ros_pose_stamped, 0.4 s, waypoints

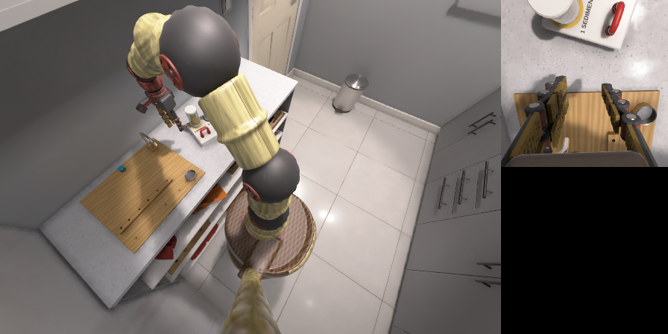R 582 -113 179, 3 -1 -100, -100 0 -3, 46. Base. Camera 11 138 795, 25 -38 -89, -83 -55 0
pose: {position: {x: 0.5815, y: -0.1125, z: 0.1795}, orientation: {x: -0.706, y: 0.708, z: -0.016, w: 0.006}}
gripper: {position: 0.0460}
base: {forward: 0.0000, left: 0.0000, turn_left: 0.000}

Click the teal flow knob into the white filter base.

pose: {position: {x: 0.6605, y: 0.0245, z: 0.2065}, orientation: {x: -0.850, y: 0.527, z: -0.001, w: 0.003}}
